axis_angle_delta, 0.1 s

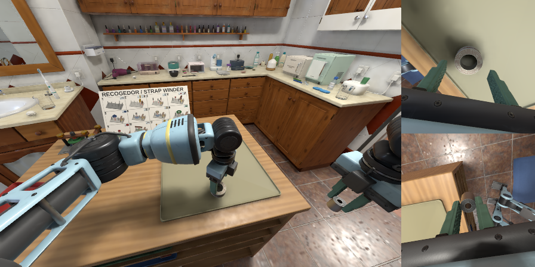R 433 -315 145, 0 1 -100, -93 -38 0, 26. L 495 -11 66, -1 -1 -100, 91 -42 0, 73. Base. Head 9 37. Camera 213 13 487, 79 12 -60, 15 -99 0

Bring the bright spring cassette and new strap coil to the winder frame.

right position: 0.0 0.0 0.0; gripper: 1.6
left position: 0.0 0.0 -0.2; rotation: 0.00 -0.01 -1.00 1.4
